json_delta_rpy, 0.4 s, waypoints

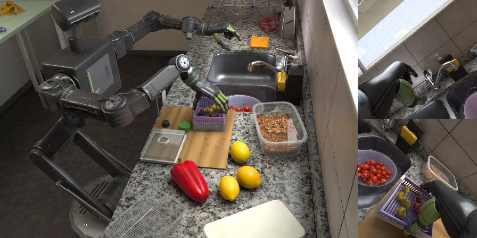R 568 30 68, 0 -1 -100, 97 23 -1, 96, tips 16 -15 122, 21 111 122, 4 109 124, -13 109 120, -28 102 103. L 559 399 178, 70 3 -71, -71 -4 -71, 36, tips 15 -11 124, 15 -82 125, 6 -43 74, -10 -40 66, -22 -39 59. Base. Camera 969 -1084 859, -36 74 -58, 92 38 -8

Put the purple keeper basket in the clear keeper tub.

{"right": {"position": {"x": -0.1, "y": 0.0, "z": -2.9}, "rotation": {"roll": 0.1, "pitch": -0.1, "yaw": 0.0}, "grip": 0.99, "thumb": {"thumb_x": -2.0, "thumb_y": 9.6, "thumb_z": 2.1}, "index": {"index_x": 0.0, "index_y": -9.8, "index_z": 2.9}, "middle": {"middle_x": 0.0, "middle_y": -4.8, "middle_z": 0.9}, "ring": {"ring_x": -0.1, "ring_y": -3.2, "ring_z": 1.1}, "little": {"little_x": 0.0, "little_y": -1.0, "little_z": 1.0}}, "left": {"position": {"x": 0.0, "y": -0.1, "z": 0.0}, "thumb": {"thumb_x": 0.2, "thumb_y": 0.6, "thumb_z": -0.1}, "index": {"index_x": -0.1, "index_y": -0.1, "index_z": 0.0}, "middle": {"middle_x": 0.0, "middle_y": 0.0, "middle_z": 0.1}, "ring": {"ring_x": -0.1, "ring_y": -0.2, "ring_z": -0.3}, "little": {"little_x": 0.1, "little_y": 0.0, "little_z": -0.2}}, "base": {"forward": -0.1, "left": -0.1, "turn_left": 0.0}}
